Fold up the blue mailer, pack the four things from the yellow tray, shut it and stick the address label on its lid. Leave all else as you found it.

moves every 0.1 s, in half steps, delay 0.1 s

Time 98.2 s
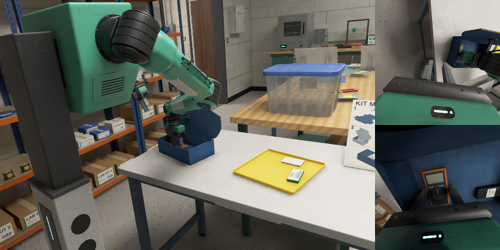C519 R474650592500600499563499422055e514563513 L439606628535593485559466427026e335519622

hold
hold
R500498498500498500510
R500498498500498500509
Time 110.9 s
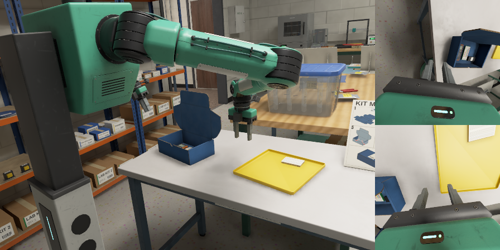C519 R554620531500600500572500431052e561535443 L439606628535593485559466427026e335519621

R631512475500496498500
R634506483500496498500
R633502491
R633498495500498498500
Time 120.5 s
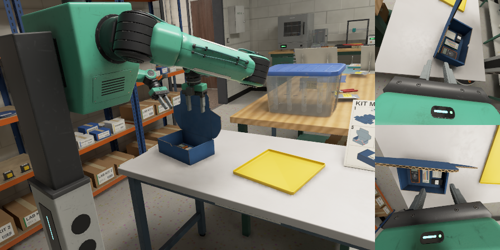C519 R506591568498599510589506455063e553538481 L471605630543572446427493432031e365536624

R547454486522414500500
R545470484522414500500 L498498498502502498500
R548482482520414500500
R554508480520416500500
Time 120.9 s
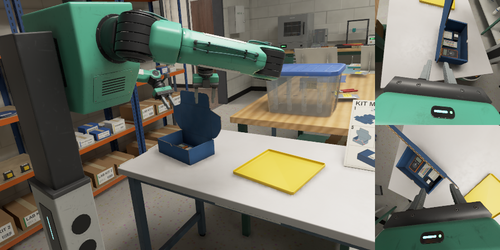C519 R516584565488597522598509518063e559533467 L472605630542572444422496437031e367537624

R558538479520422500500
R556574479516438499500
R548590482510456499500
R527564488506476498500e495520490
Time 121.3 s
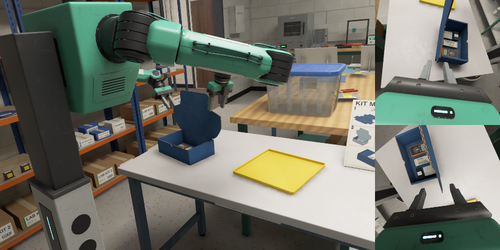C519 R527595562477594524581505558063e560536458 L472605630542572444422496437031e368537624

hold
R498498498
hold
hold
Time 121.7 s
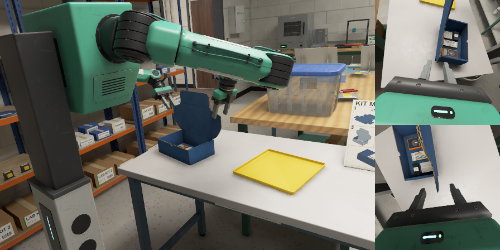C519 R529601561476594525577503563063e560538456 L472605630542572444422496437031e367537624

hold
R500498498 L500496496
L498496496
hold
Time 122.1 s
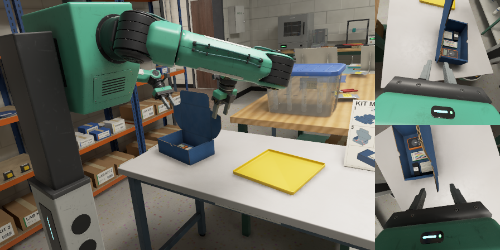C519 R529601561476594525577503563063e560538455 L472605630542572444422496437031e367537624

hold
hold
R494522503500500500467 L509516483
R489544509 L521532470500502500500
R487554511 L523540464
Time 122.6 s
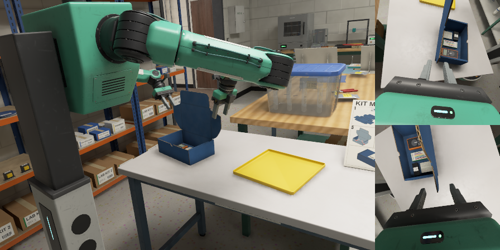C519 R529602561476594525577503563053e559539456 L473606629542572444422497437031e368538624

R489548511 L521536470
R492528505 L512522479
hold
hold
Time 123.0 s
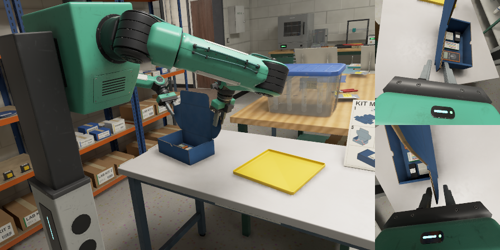C519 R527612564476594525577503563030e557544459 L478614623541572444422496438031e372543623

hold
R500498498500500500470 L500498498500500500469
hold
hold
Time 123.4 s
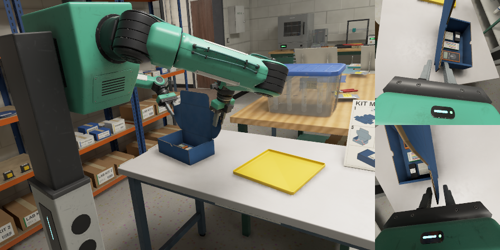C519 R527612564476594525577503563009e557544459 L477614623541572444422496438010e372543623

hold
hold
hold
R494498496500516498500 L495498494502486500500
R489498493500530498500 L489498489502470500500e458488503
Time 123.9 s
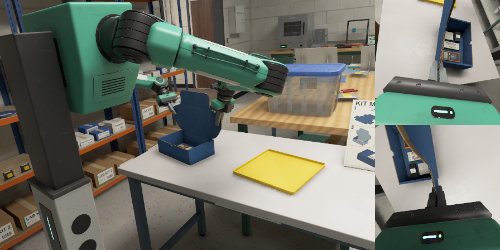C519 R527612564476594524577504563002e557544459 L477614623542572444422497438002e372543623

R485498491502536498500 L485498487502466500500
R485498493502534498500 L487498487502466500500
R487498493500534498500 L491498487502464500500
R486498495500536498500e500504496 L491498487502464500500
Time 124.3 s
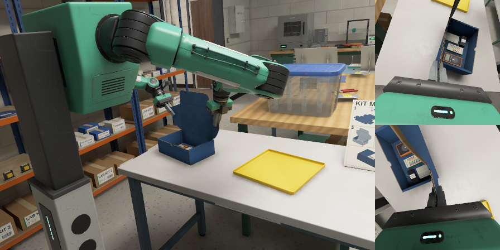C519 R524612562485594530591502541002e557546456 L475614620555572458441498419002e359540623

R486498495502538498500 L491498485502464500500
R486498495502536498500 L491498485502464500500
R486498495500534498500 L493498485500466500500e490476505
R486498495500534498500 L493500485500466500500
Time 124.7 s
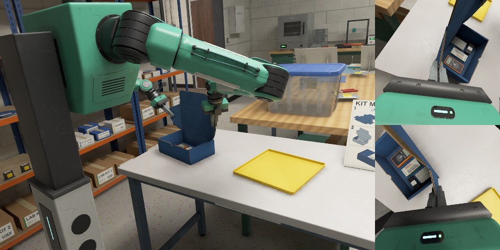C519 R522612562493594534598500518002e556547455 L474614618564572473462500408002e353537623

R486500497502534498500 L493500483502466498500e492488501
R486500497504532496500 L494502481502468498500e483518491
R484500497504534494500 L494502479502468496500
R484500497504534494500 L494502479502466494500
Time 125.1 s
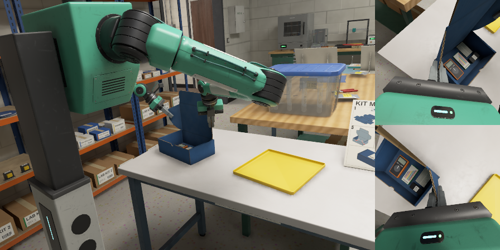C519 R519612561503593535600499493002e554551456 L473614615570571491486502401002e350535623

R484500497504534496500 L496502480500466494500
R484502497506534497500 L497504482500464494500
R486502499506534497500 L497504482503464492500
R486502501506534497500e484522521 L497504484503466492500
